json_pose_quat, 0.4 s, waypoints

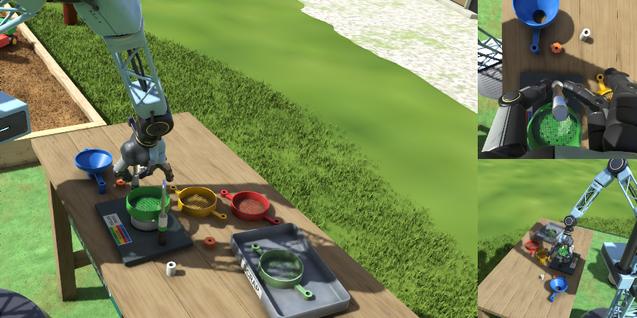R 307 450 872, -39 19 -90, 44 90 0, 15, tips 0 -21 175, 30 95 176, 0 17 177, -30 95 176. Base. Camera 1096 -392 1652, -41 75 -52, 83 54 12
{"arm": {"position": [0.307, 0.450, 0.872], "rotation": [0.218, -0.219, -0.950, -0.050], "gripper": 0.015, "thumb": [0.000, -0.021, 0.175], "index": [0.030, 0.095, 0.176], "middle": [0.000, 0.017, 0.177], "ring": [-0.030, 0.095, 0.176]}, "base": [0.000, 0.000, 0.000]}

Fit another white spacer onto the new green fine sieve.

{"arm": {"position": [0.307, 0.451, 0.871], "rotation": [0.218, -0.217, -0.950, -0.050], "gripper": 0.017, "thumb": [0.000, -0.022, 0.175], "middle": [0.000, 0.018, 0.177], "ring": [-0.030, 0.094, 0.176]}}
